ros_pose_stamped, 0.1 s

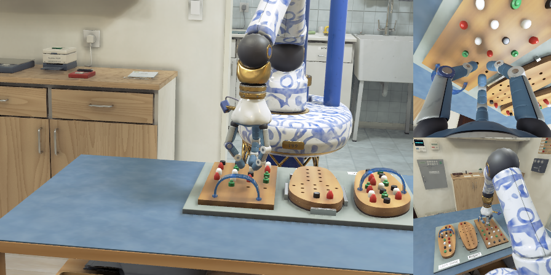R 555 -61 877, 2 1 -100, -30 95 0, 21, tips 0 -19 147, 16 9 147, -16 9 146. Base. Camera 1938 19 1269, -96 -13 -24, -14 99 3
pose: {position: {x: 0.5548, y: -0.0608, z: 0.8769}, orientation: {x: -0.151, y: 0.988, z: 0.002, w: 0.008}}
gripper: {position: 0.0208}
thumb: {thumb_x: 0.0000, thumb_y: -0.0185, thumb_z: 0.1466}
index: {index_x: 0.0159, index_y: 0.0089, index_z: 0.1467}
middle: {middle_x: -0.0159, middle_y: 0.0093, middle_z: 0.1464}
base: {forward: 0.0000, left: 0.0000, turn_left: 0.000}

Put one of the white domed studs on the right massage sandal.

pose: {position: {x: 0.5366, y: -0.0896, z: 0.8737}, orientation: {x: -0.143, y: 0.990, z: 0.001, w: 0.002}}
gripper: {position: 0.0209}
thumb: {thumb_x: 0.0000, thumb_y: -0.0188, thumb_z: 0.1466}
index: {index_x: 0.0160, index_y: 0.0091, index_z: 0.1467}
middle: {middle_x: -0.0153, middle_y: 0.0091, middle_z: 0.1464}
base: {forward: -0.0001, left: 0.0000, turn_left: 0.000}
